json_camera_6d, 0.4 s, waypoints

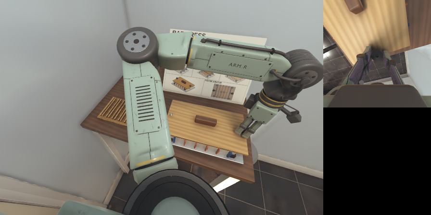R 304 75 486, 0 65 76, 62 -59 51, 30. Base. Head 14 50. Camera 1344, 0 -65 -76
{"arm": {"position": [0.304, 0.075, 0.486], "rotation": [-0.785, -0.469, 0.404, 0.619, -0.594, 0.514], "gripper": 0.030}, "base": [0.000, 0.000, 0.000], "head": [0.239, 0.865]}

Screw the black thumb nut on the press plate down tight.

{"arm": {"position": [0.304, 0.075, 0.485], "rotation": [0.003, -0.759, 0.652, 1.000, 0.005, 0.001], "gripper": 0.024}, "base": [0.000, 0.000, 0.000], "head": [0.239, 0.865]}
